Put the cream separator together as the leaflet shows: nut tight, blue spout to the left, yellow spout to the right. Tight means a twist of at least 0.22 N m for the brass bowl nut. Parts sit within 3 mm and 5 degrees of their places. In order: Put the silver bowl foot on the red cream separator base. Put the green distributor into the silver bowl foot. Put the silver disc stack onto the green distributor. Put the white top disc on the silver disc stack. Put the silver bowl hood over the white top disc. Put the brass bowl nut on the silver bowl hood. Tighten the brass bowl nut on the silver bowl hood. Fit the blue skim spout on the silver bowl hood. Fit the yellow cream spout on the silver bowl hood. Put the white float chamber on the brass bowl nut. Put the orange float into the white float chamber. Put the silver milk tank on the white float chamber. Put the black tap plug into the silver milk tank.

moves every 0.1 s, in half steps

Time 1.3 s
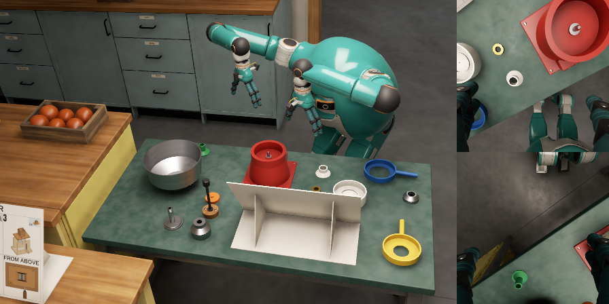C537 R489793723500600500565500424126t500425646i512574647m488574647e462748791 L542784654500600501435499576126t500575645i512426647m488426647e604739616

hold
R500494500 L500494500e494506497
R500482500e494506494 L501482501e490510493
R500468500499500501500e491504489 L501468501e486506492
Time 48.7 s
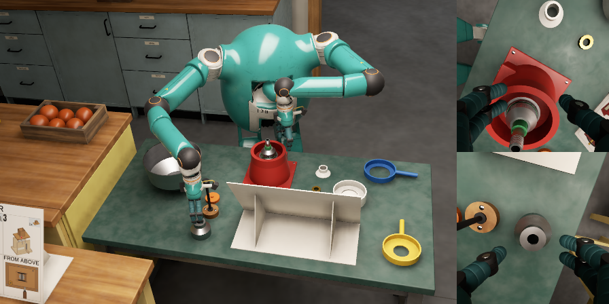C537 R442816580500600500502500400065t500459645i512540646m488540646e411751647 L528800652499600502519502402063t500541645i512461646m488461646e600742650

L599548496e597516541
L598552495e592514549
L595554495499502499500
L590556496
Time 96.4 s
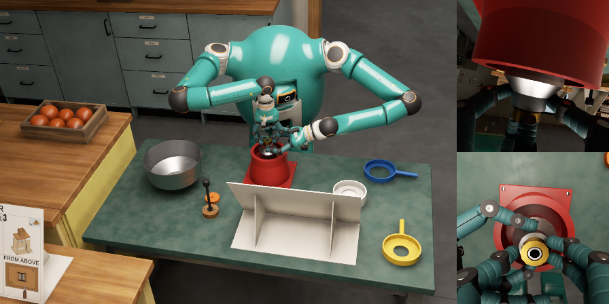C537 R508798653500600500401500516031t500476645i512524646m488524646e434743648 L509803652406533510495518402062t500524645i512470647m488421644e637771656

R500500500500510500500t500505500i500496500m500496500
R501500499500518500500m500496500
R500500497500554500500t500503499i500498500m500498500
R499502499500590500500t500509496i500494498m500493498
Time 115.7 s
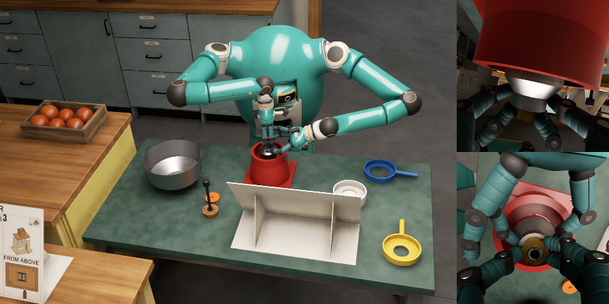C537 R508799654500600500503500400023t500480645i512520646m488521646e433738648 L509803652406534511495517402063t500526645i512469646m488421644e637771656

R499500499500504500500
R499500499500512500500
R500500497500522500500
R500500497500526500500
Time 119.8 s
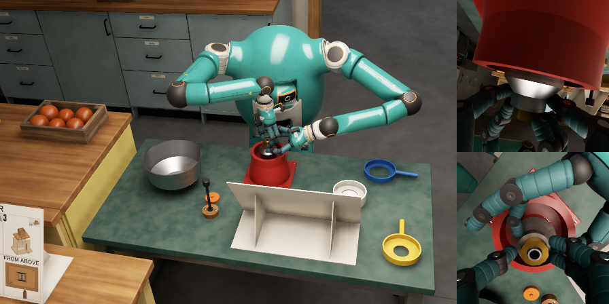C537 R507799654500600500553500415037t500473645i512527646m488527646e433738648 L509803652406534511495517402063t500525645i512469647m488421644e637771656

hold
Rt500505500i500496500m500495500
Rt500504500i500496500m500495500
Rt500505500i500496500m500501500
Rt500501500i500501500m500499500
R499500499t500511496i500492498m500491497
Rt500522490i500484494m500481493
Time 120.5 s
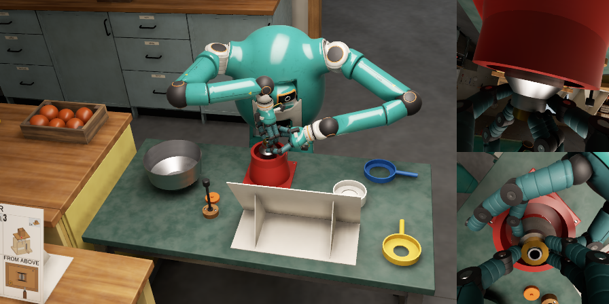C537 R507799654500600500553500415026t500479645i512522646m488522647e433738648 L509803652406534511495517402063t500525645i512469647m488421644e637771656

Rt500529485i500477491m500476490
Rt500528486
Ri500476491m500476491
R500500500501504501500
R500500500501506501500 L500512500499500499500
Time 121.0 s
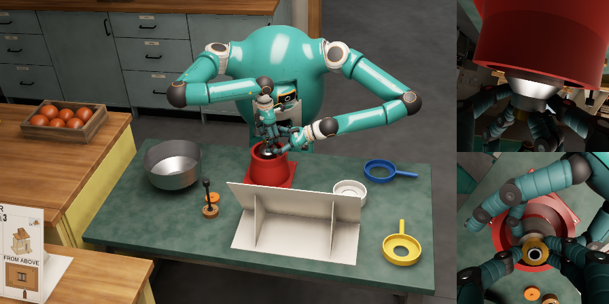C537 R507799654500600499552499414025t500480645i512522647m488522647e433738648 L509803652406534511495517402063t500525645i512469647m488421644e637771656

R500500500501512501500
R499500499503520500500
R499500499503526500500
R499500499501532501500
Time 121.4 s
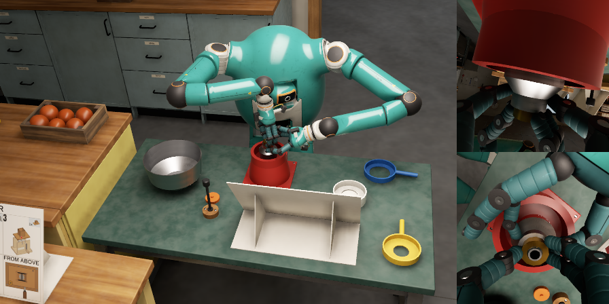C537 R507799654501600500538499408025t500480645i512522647m488522647e433738648 L509803652406534511495517402064t500526645i512469647m488421644e637771656

R499500499501534501500
R499500499501534501500
R499500499501528501500
hold
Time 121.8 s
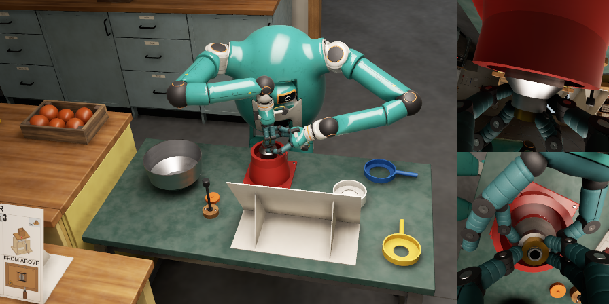C537 R507799654500600499519499402025t500480645i512522647m488522647e433738648 L509803652406534511495517402064t500526646i512469646m488421644e637771656

hold
hold
L501512499
R500500500501504501500
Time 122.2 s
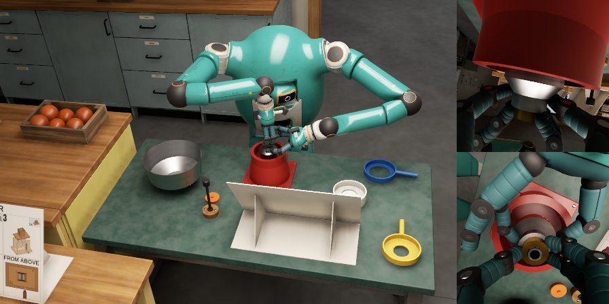C537 R507799654500600499518499402025t500480645i512522647m488522647e433738648 L509803652406534511495517402064t500526646i512469647m488421644e637771656

R500500500501512501500
R499500499501522499500
R499500499501526499500
R500500500501524501500e504492499
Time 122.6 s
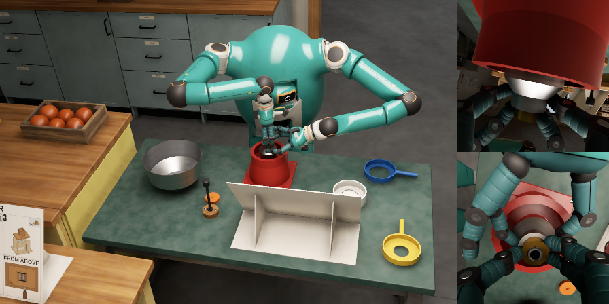C537 R508799654501600499504499400025t500480645i512522647m488522647e433738648 L509803652406534511495517402064t500526646i512469647m488421644e637771656

R500500500501516501500
hold
hold
R499500499501512501500
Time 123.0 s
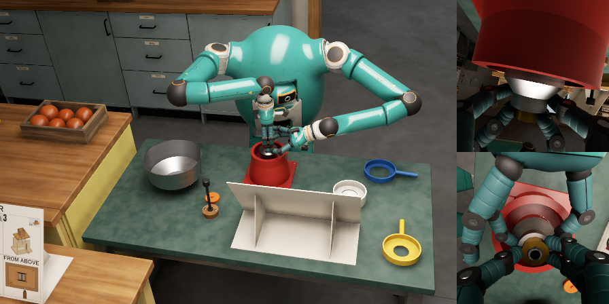C537 R508799654501600499499499400025t500480645i512522647m488522647e433737648 L509803652406534511495516402064t500526646i512469647m488421644e637771656

R499500499503524500500
R499500499503528500500t500526488i500476490m500475490
R499500499501526501500
R500500500501516501500
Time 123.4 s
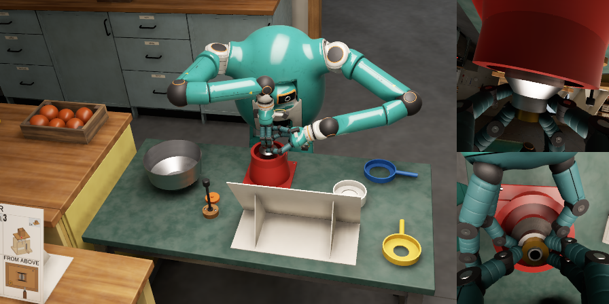C537 R508799654500600499482499402025t500480645i512522647m488522647e433737648 L510803652406534511495516402064t500526646i512469646m488421644e637771656

hold
hold
R500500500501512499500
R500500500501524499500
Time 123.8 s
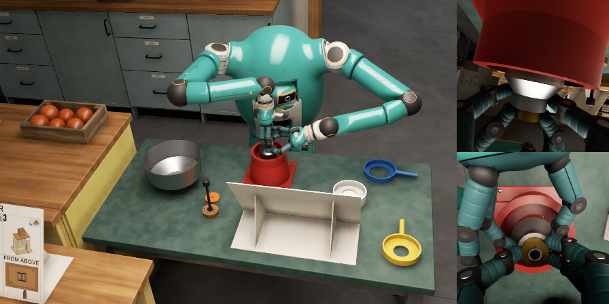C537 R508799654500600499475499403025t500480645i512522647m488522647e434737648 L509803652406534511495517402064t500526646i512469647m488421644e637771656

R499500499503528500500
R499500499503526500500
hold
R499500501500506500500
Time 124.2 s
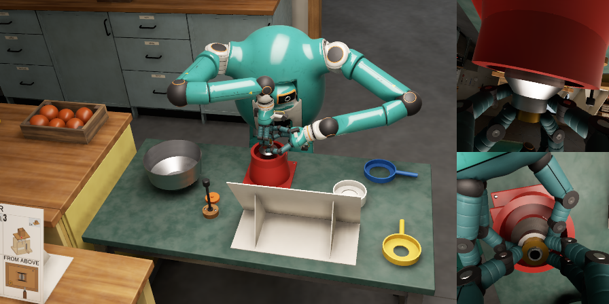C537 R508799654500600499462500407025t500480645i512522647m488522647e433737648 L509803652406534511495516402064t500526646i512469647m488421644e637771656

hold
hold
R500498500503502500500t500520492i500481493m500481493 L503508500t500495499i500509499
Rt500507498i500493498m500493498 L501504499t500498500i500503500
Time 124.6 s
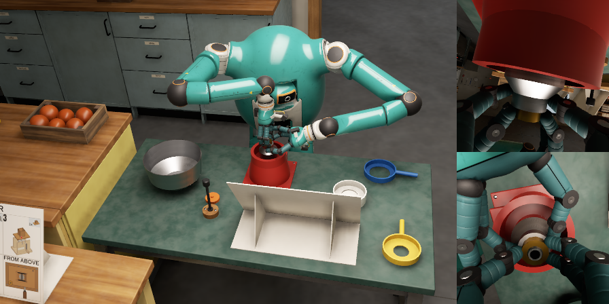C537 R508799654500600499462499408025t500480645i512522647m488522647e434737648 L509803652406534511495517402064t500526646i512469647m488421644e637771656

Rt500499500i500501500m500501500 L501500499t500501500i500499500
R499494499t500498500i500502500m500502500 L501496499t500502500i500498500
R496478499t500497500i500504500m500504500 L500494500t500504500i500497500
R489464497500502500500t500496500i500505500m500505500 L503492500t500505500i500496500
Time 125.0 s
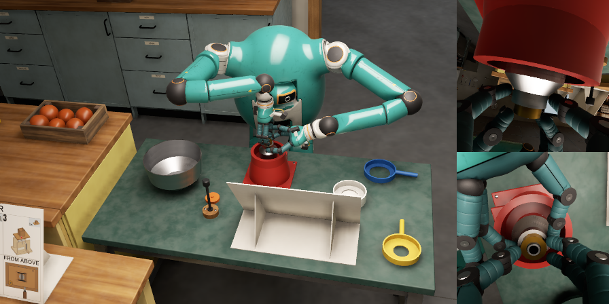C537 R507797654500600500461500408030t500477645i512524647m488524647e433735648 L509802652407534511495517402067t500528646i512467647m488421644e637770656

R462456493500506500500t500487500i500512500m500512500 L520488497t500520500i500481500m500502501
R432454487500512500500t500483500i500515500m500515500 L540486494t500531500i500474500m500503502
R412458481500520500500 L562480494t500537499i500470500m500504502
R401466478503524500500e413476566 L581476492501502499500t500531499i500473499
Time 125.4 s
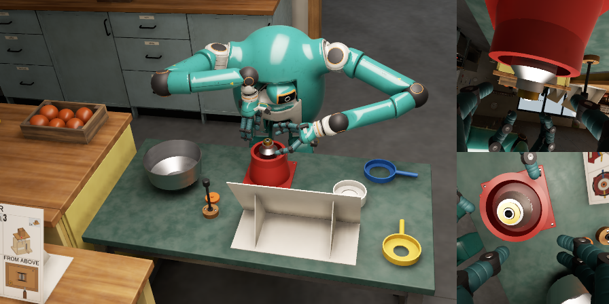C537 R491786651500600499451500413060t500461645i512538647m488539647e420730656 L520798651407535510495517402113t500561646i512439648m488424646e644767663

R398472478503526500500t500496500 L592486489500520492500t500518499i500483499
R398474478500528500500 L593498488497540486500i500491499m500502501
R395478476499528501500 L585506488494554483500t500503500
R394480477501526501500 L573510488490562479500
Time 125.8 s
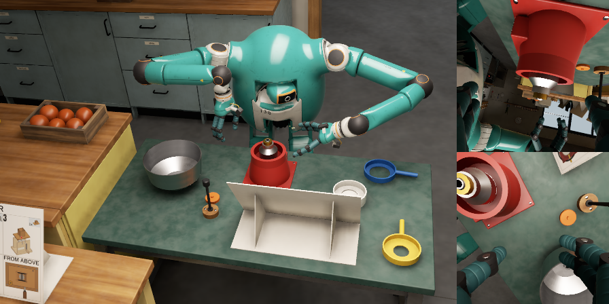C537 R468780646500600500434500425064t500459645i512540647m488540647e402727674 L540798649419545536467515407126t500575646i512426646m488426647e650763670

R397484477501524501500 L565512488487566479500
R404492478500520500500 L559514491486566480500
R426504484500512500500 L554516491483566480500
R450512491499508501500 L549516492481566482500
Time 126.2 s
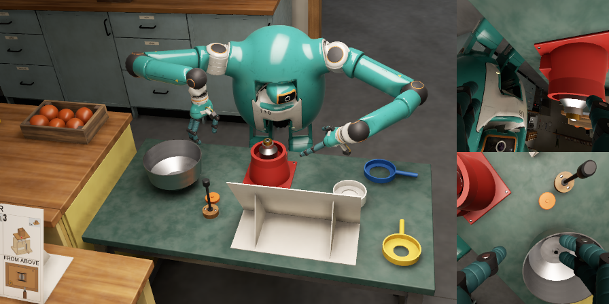C537 R450780642501600500425501434065t500459645i512540647m488540647e393726688 L554800648451561562428512431126t500575646i512426646m488426647e642764659

R477510495 L548516494479564485500
R494504497 L547514492476564488500
L545514494476564490500e470486468
L544514495476564493500e479468473
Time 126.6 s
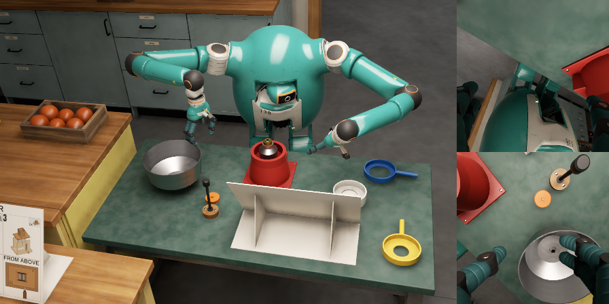C537 R448781641500600500424500435065t500459645i512540647m488540647e392727690 L565804647488575565405510471126t500575646i512426646m488426647e634762651

L544512498475564497500e488448480
L545512500475564500500e497442489
L545514500476564504500e506460500
L547514498476564507500e516468510
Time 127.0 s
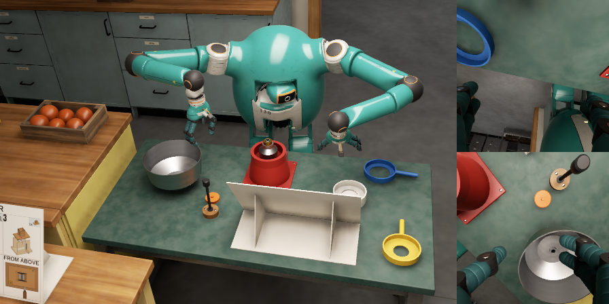C537 R448780641500600500424500435065t500459645i512540647m488540647e392726690 L574807646512585552401508511126t500575646i512426646m488426647e634752649

L548514499477564509500e524466518
L548514499480564512500e531472528
L548514499480564514500
L552516501483564517500
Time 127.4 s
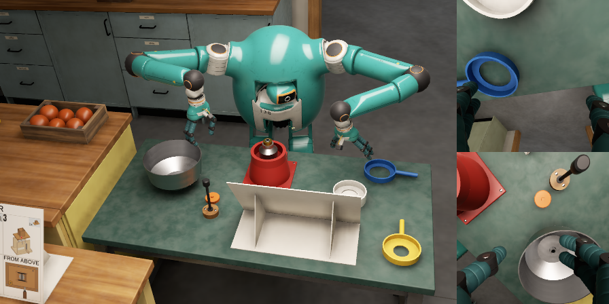C537 R448780641500600500424500435065t500459645i512540647m488540647e392727690 L587811645524594524421505561126t500575646i512426646m488426647e640746655

L555516501486564520500
L557518499487562521500
L561522498489562523500
L564524498492564523500
